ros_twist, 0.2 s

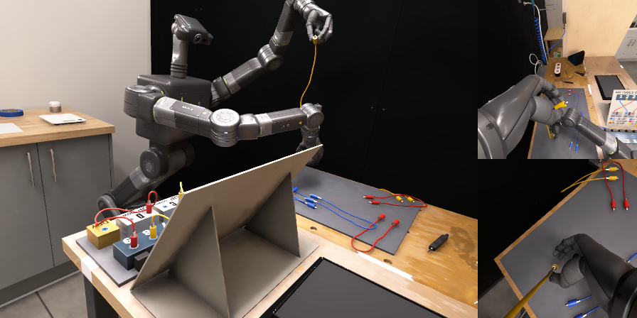R 539 156 952, -59 36 -72, 81 29 -51, 34, tips 15 22 124, 23 71 125, 6 71 125, -10 40 66, -22 39 60. L 532 102 1396, 8 -53 -85, -99 -14 0, 9, tips 15 -33 124, 24 -57 125, 6 -58 126, -10 -43 56, -22 -42 51. Base. Camera 812 -955 1292, -43 85 -32, 88 47 8

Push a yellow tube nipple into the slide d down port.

right_twist: {linear: {x: 0.000, y: 0.000, z: 0.000}, angular: {x: 0.02, y: 0.00, z: -0.01}}
right_gripper: {position: 0.032}
right_thumb: {thumb_x: 0.000, thumb_y: 0.006, thumb_z: 0.000}
right_index: {index_x: 0.000, index_y: -0.008, index_z: 0.002}
right_middle: {middle_x: 0.000, middle_y: -0.009, middle_z: 0.002}
right_ring: {ring_x: 0.000, ring_y: 0.000, ring_z: 0.000}
right_little: {little_x: 0.000, little_y: 0.000, little_z: 0.000}
left_twist: {linear: {x: 0.000, y: 0.000, z: 0.000}, angular: {x: 0.00, y: 0.00, z: 0.00}}
left_gripper: {position: 0.000}
left_thumb: {thumb_x: 0.000, thumb_y: 0.000, thumb_z: 0.000}
left_index: {index_x: 0.000, index_y: 0.000, index_z: 0.000}
left_middle: {middle_x: 0.000, middle_y: 0.000, middle_z: 0.000}
left_ring: {ring_x: 0.000, ring_y: 0.000, ring_z: 0.000}
left_little: {little_x: 0.000, little_y: 0.000, little_z: 0.000}
cmd_vel: {linear: {x: 0.000, y: 0.000}, angular: {z: 0.00}}
